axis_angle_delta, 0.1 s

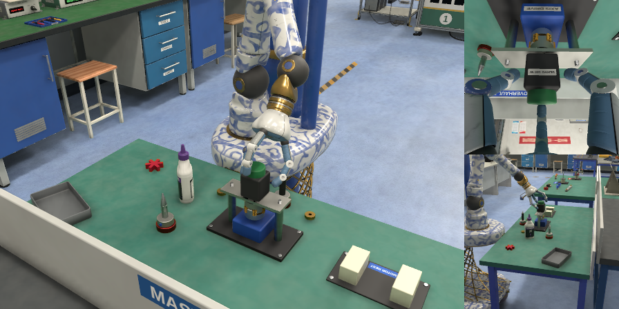R 444 244 170, 64 0 -77, 39 87 31, 79, tips 0 -47 147, 42 24 147, -41 24 147. Base. Camera 1182 668 715, -72 -48 -50, -55 84 -1

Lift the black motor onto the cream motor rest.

position: 0.0 0.0 0.0; gripper: 5.7; thumb: 0.0 1.2 0.0; index: -1.0 -0.6 0.0; middle: 1.0 -0.6 0.0
base: 0.0 0.0 0.0
